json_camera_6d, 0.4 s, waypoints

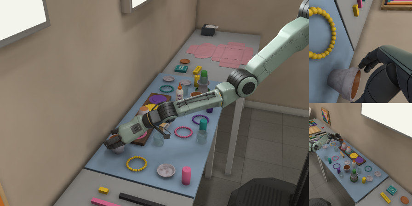R -159 154 1282, -59 22 78, -68 39 -62, 94, tips 20 0 149, 30 113 150, 8 113 150, -14 49 79. Base. Camera 1699, -1 -85 -52
{"arm": {"position": [-0.159, 0.154, 1.282], "rotation": [0.441, 0.893, 0.085, -0.675, 0.392, -0.625], "gripper": 0.094, "thumb": [0.020, 0.000, 0.149], "index": [0.030, 0.113, 0.150], "middle": [0.008, 0.113, 0.150], "ring": [-0.014, 0.049, 0.079]}, "base": [0.000, 0.000, 0.000]}

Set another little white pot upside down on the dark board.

{"arm": {"position": [-0.158, 0.171, 1.292], "rotation": [0.444, 0.892, 0.087, -0.669, 0.394, -0.630], "gripper": 0.094, "thumb": [0.020, 0.000, 0.149], "index": [0.030, 0.113, 0.150], "middle": [0.008, 0.113, 0.150], "ring": [-0.014, 0.049, 0.079]}, "base": [0.000, 0.000, 0.000]}
